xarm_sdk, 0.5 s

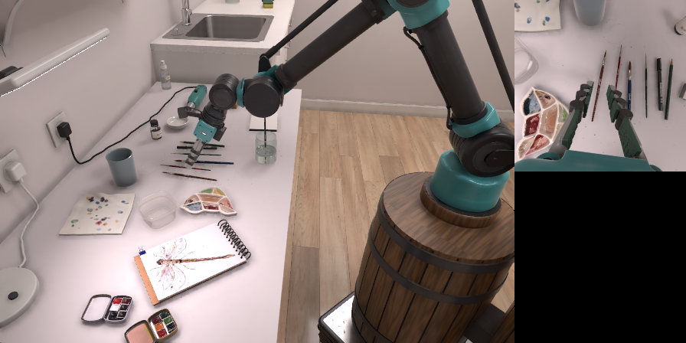R 768 497 70, 35 30 -89, 64 -77 0, 28. Camera -58 871 668, 65 -48 -59, -60 -80 0
arm.set_servo_cartesian([767.6, 496.6, 70.3, -179.7, -27.3, 39.8])
arm.set_gripper_position(205)

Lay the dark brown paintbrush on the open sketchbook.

arm.set_servo_cartesian([776.7, 503.1, 48.6, -179.8, -27.2, 39.9])
arm.set_gripper_position(201)
